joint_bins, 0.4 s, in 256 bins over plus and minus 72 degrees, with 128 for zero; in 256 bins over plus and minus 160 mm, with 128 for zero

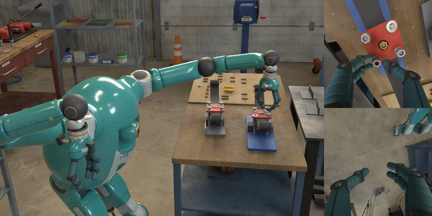R joints 115 136 -63 122 121 -108 -71, 267 -460 233, 0 0 -100, 0 100 0, 40, tips 0 -29 145, 12 28 146, -12 28 146. L joints 107 71 -61 46 -94 103 169, 619 480 128, 0 1 -100, -98 19 0, 22, tips 0 20 145, 12 -19 146, -12 -19 146. Torso joints 382. Base. Camera 896 -1214 886, -40 82 -41, 91 42 -4

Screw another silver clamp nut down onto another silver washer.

128 128 128 128 128 128 128 82 128 128 128 128 128 128 128 128 128 128 128 128 128 128 128 127 16 128 122 129 128 134 127 128 133 128 128 128 128 128
